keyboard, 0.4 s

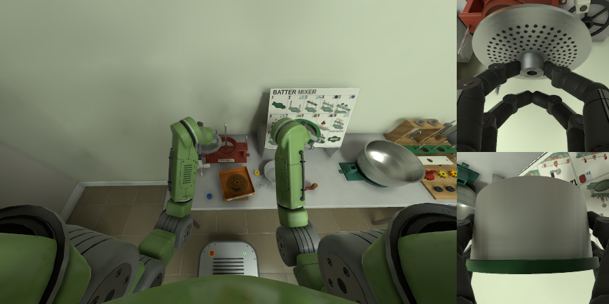R 303 485 428, 53 64 55, -72 0 69, 112, tips 19 -66 149, 18 62 148, -18 68 146, -18 -71 145. L -94 518 450, 10 77 62, -99 6 9, 18, tips 19 16 147, 18 -18 147, -18 -6 143, -18 5 143. Base. Head 0 55. Camera 813, 0 82 58, 100 0 0

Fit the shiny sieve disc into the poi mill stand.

R> x15 L> d50 r43 w66 e7 j2 x15 thumb 0 1 1 index 0 -1 1 ring 0 0 1
